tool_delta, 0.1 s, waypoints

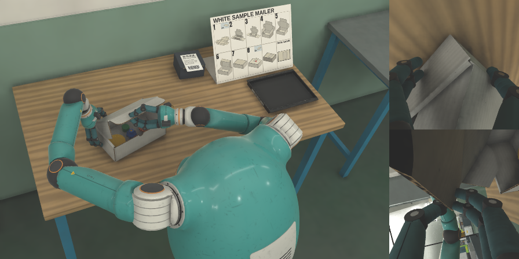R -110 1112 1025, -99 11 0, 11 98 -14, 0, tips 0 -9 145, 12 7 146, -12 3 145. L -243 1264 1086, 29 93 23, 11 -27 96, 103, tips 0 62 145, 12 -58 146, -12 -58 146. Base. Camera 2123, 7 75 66, 100 -10 0

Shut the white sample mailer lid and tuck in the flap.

R508503507503500497500t500524486i500480490m500488494 L496500500501498502485t500496501i500500500m500501500 B500500500
